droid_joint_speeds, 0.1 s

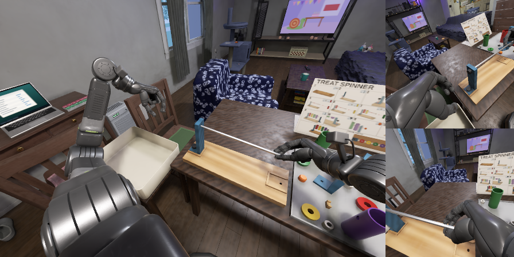R joints 92 28 -93 100 64 -33 85, 507 95 185, -19 68 -71, 96 27 0, 4, tips 15 35 125, 25 54 126, 6 54 125, -10 43 56, -22 41 51. L joints -8 64 63 102 92 -104 5, 312 525 275, 0 -35 -94, -100 -1 0, 26, tips 15 -26 124, 24 -67 126, 6 -67 126, -10 -41 66, -21 -39 60. Torso joints 235. Base. Head 46 37. Camera 100 66 581, 49 58 -65, 72 -69 -7

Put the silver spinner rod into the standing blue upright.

[0.00, 0.00, 0.00, 0.00, 0.00, 0.00, 0.00, 0.93, 0.006, -0.014, 0.001, 0.002, 0.019, 0.002, 0.000, 0.018, 0.001, 0.000, 0.000, 0.000, 0.000, 0.000, 0.000, 0.00, 0.00, 0.00, 0.00, 0.00, 0.00, 0.00, 0.73, 0.000, 0.000, 0.000, 0.000, 0.000, 0.000, 0.000, 0.000, 0.000, 0.000, 0.000, 0.000, 0.000, 0.000, 0.000, 0.000, 0.000, 0.000, 0.00, 0.00, 0.00]
